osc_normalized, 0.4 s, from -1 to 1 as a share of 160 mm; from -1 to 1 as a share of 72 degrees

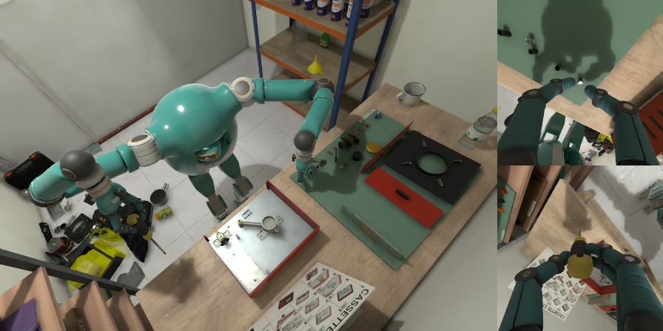R 365 -363 298, 34 -1 -94, -74 61 -28, 22, tips 0 -21 144, 12 17 146, -12 20 146. L 462 221 42, -1 2 -100, 55 -83 -2, 42, tips 0 15 145, 12 -15 147, -12 -74 147. Base. Camera 836 -185 972, -50 24 -83, 60 79 -13

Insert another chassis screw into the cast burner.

[0.000, 0.000, 0.000, 0.000, 0.000, 0.000, 0.88, 0.000, 0.000, 0.000, 0.000, 0.000, 0.000, 0.000, 0.000, 0.000, 0.001, -0.002, -0.095, 0.000, 0.000, 0.000, 0.32, 0.000, 0.000, 0.000, 0.000, 0.000, 0.000, 0.000, 0.000, 0.000, 0.000, 0.000, 0.000]
